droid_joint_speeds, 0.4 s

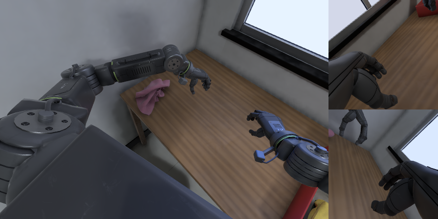R joints 80 58 -108 133 6 -46 81, 464 -99 162, 32 19 -93, 80 47 38, 30, tips 13 19 104, 18 61 105, 4 62 105, -11 62 102, -23 64 92. L joints 48 48 -56 104 69 -51 7, 533 123 142, -1 -22 -98, -76 64 -13, 44, tips 13 -11 105, 18 -67 105, 3 -67 105, -11 -68 102, -23 -70 92. Torso joints 717. Base. Head 32 57. Camera 113 37 614, 46 29 -84, 53 -85 0

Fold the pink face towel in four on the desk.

[-0.31, -0.56, 0.02, -0.13, -0.40, -0.08, 0.05, 0.60, 0.000, 0.000, 0.000, 0.000, 0.000, 0.000, 0.000, 0.000, 0.000, 0.000, 0.000, 0.000, 0.000, 0.000, 0.000, 0.00, 0.00, 0.00, 0.00, 0.00, 0.00, 0.00, 0.45, 0.000, 0.000, 0.000, 0.000, 0.000, 0.000, 0.000, 0.000, 0.000, 0.000, 0.000, 0.000, 0.000, 0.000, 0.000, 0.001, 0.000, 0.000, 0.000, 0.00, 0.00]
